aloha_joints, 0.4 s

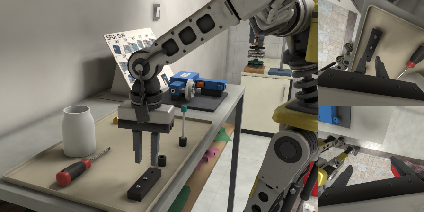R joints 108 78 -94 126 101 -99 4, 330 -309 221, 0 0 -100, 71 -71 0, 110. L joints 60 125 -98 103 102 -55 89, 117 604 64, 0 0 -100, 89 45 0, 25. Torso joints 466. Base. Camera -328 1050 391, 64 -70 -31, -74 -68 1
[1.050, 2.183, -1.712, 1.791, 1.776, -0.956, 1.557, 0.23, 1.879, 1.364, -1.641, 2.200, 1.758, -1.720, 0.065, 1.00, 0.466, 0.000, 0.000, 0.000]

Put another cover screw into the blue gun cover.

[1.059, 2.161, -1.772, 1.724, 1.805, -0.909, 1.618, 0.23, 1.879, 1.363, -1.641, 2.200, 1.758, -1.720, 0.066, 1.00, 0.466, 0.000, 0.000, 0.000]
